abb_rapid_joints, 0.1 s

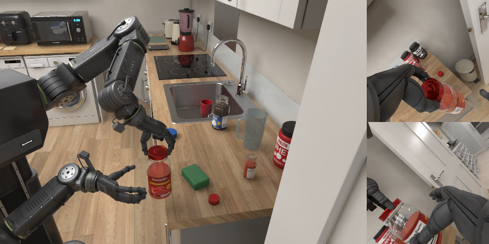R joints 27 1 -75 105 128 62 -22, 440 197 153, 50 86 0, 86 -50 0, 81, tips 12 -15 100, 18 95 101, 3 94 103, -11 95 99, -24 93 82. L joints 141 49 -138 128 77 -81 114, 464 261 224, 0 0 -100, -73 -68 0, 52, tips 12 -8 105, 20 -72 105, 5 -73 106, -9 -36 47, -18 -35 43. Torso joints 791. Camera 875 -180 680, -50 70 -51, 81 58 0
T_ROB_R: MoveAbsJ [26.7,0.9,-74.5,105.0,128.3,61.6,-22.0], vmax, fine, tool0;
T_ROB_R: g_MoveTo 80.6;
T_ROB_R: Set_thumb [12.4,-15.1,100.4];
T_ROB_R: Set_index [17.5,94.7,101.3];
T_ROB_R: Set_middle [3.3,94.4,102.7];
T_ROB_R: Set_ring [-10.5,94.9,99.3];
T_ROB_R: Set_little [-24.0,92.5,82.3];
T_ROB_L: MoveAbsJ [141.3,48.9,-137.5,127.6,76.8,-81.1,113.6], vmax, fine, tool0;
T_ROB_L: g_MoveTo 52.2;
T_ROB_L: Set_thumb [11.8,-7.8,104.5];
T_ROB_L: Set_index [19.8,-72.0,105.4];
T_ROB_L: Set_middle [4.9,-73.2,105.7];
T_ROB_L: Set_ring [-8.8,-35.9,47.2];
T_ROB_L: Set_little [-18.3,-34.7,43.2];
Set_torso [791.1];

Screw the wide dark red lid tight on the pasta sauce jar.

T_ROB_R: MoveAbsJ [26.6,1.0,-74.6,105.1,128.3,61.6,-22.0], vmax, fine, tool0;
T_ROB_R: Set_thumb [12.5,-15.3,100.3];
T_ROB_R: Set_index [17.5,94.6,101.3];
T_ROB_R: Set_middle [3.3,94.7,102.4];
T_ROB_R: Set_ring [-10.6,95.3,99.1];
T_ROB_L: MoveAbsJ [141.9,36.1,-137.1,126.5,86.6,-81.5,128.2], vmax, fine, tool0;
T_ROB_L: g_MoveTo 37.7;
T_ROB_L: Set_thumb [14.8,-45.2,94.4];
T_ROB_L: Set_index [17.9,-53.0,103.2];
T_ROB_L: Set_middle [5.0,-53.0,101.1];
T_ROB_L: Set_ring [-8.5,-35.7,47.2];
T_ROB_L: Set_little [-17.9,-34.4,43.7];
